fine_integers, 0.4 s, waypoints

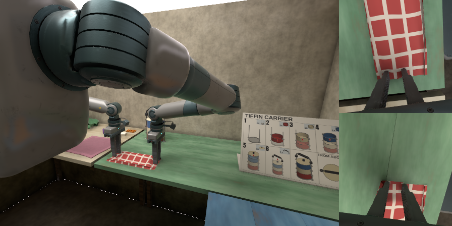R 541 -124 13, 0 0 -100, -100 0 0, 30. L 541 127 13, 0 0 -100, -100 0 0, 30. Base. Camera -157 -401 437, 93 28 -22, 29 -96 2
54103,-12372,1348,-22192,22219,-8,2960,54123,12693,1348,-22154,22253,-50,2967,0,0,0

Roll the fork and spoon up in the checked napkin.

54223,-12358,1087,-22190,22213,1,967,54272,12774,1088,-22158,22258,-39,957,23,10,2
